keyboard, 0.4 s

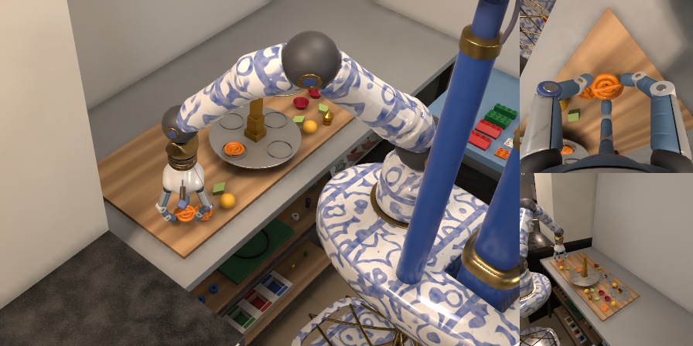R -124 1137 1020, 0 100 -1, -89 0 45, 45, tips 0 -30 147, 27 16 146, -26 15 146. Base. Camera 1188, 3 71 71, 100 -4 0

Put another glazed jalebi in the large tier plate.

> d75 r25 w45 x15
